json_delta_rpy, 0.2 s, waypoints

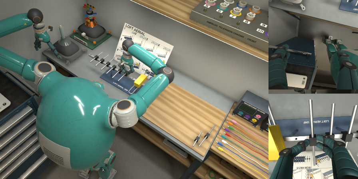R 465 -19 147, 2 2 -100, 12 99 3, 15, tips 0 -17 145, 12 15 146, -12 15 147. L 215 377 334, 0 0 -100, 0 -100 0, 126, tips 0 75 145, 12 -74 147, -12 -74 147. Base. Camera -402 -456 1186, 57 24 -78, 46 -89 6

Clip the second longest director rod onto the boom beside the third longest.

{"right": {"position": {"x": -0.8, "y": -0.5, "z": -10.0}, "rotation": {"roll": 0.0, "pitch": -0.2, "yaw": 0.0}, "grip": 0.00, "thumb": {"thumb_x": 0.0, "thumb_y": 11.5, "thumb_z": -4.3}, "index": {"index_x": 0.0, "index_y": -8.4, "index_z": -3.5}, "middle": {"middle_x": 0.0, "middle_y": -9.8, "middle_z": -3.3}}, "left": {"position": {"x": 0.0, "y": 0.1, "z": -0.2}}, "base": {"forward": -0.1, "left": 0.2, "turn_left": 0.0}}
